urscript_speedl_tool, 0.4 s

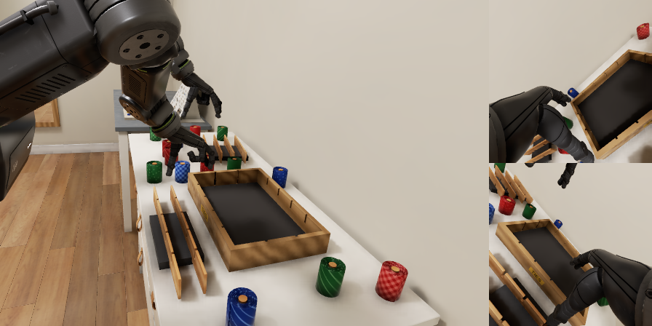R -104 300 703, 6 100 3, 84 -7 53, 81, tips 13 -11 103, 20 89 104, 5 90 105, -9 34 56, -18 33 50. L -104 214 899, 0 100 0, -93 0 -36, 81, tips 13 11 103, 20 -89 104, 5 -90 105, -8 -34 56, -18 -33 50. Base. Camera 488, 3 36 93, 100 -9 0

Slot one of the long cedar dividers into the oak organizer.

speedl(in_tool([-0.015, -0.014, 0.011, 0.08, 0.01, 0.21]), a=5) # right
rq_move(0) # right
set_thumb([0.000, 0.000, 0.000]) # right
set_index([0.000, 0.000, 0.000]) # right
set_middle([0.000, 0.000, 0.000]) # right
set_ring([0.000, 0.000, 0.000]) # right
set_little([0.000, 0.000, 0.000]) # right
speedl(in_tool([-0.001, 0.000, 0.000, 0.00, 0.00, 0.00]), a=5) # left
rq_move(0) # left
set_thumb([0.000, 0.000, 0.000]) # left
set_index([0.000, 0.000, 0.000]) # left
set_middle([0.000, 0.000, 0.000]) # left
set_ring([0.000, 0.000, 0.000]) # left
set_little([0.000, 0.000, 0.000]) # left
set_base([0.000, 0.000, 0.000])
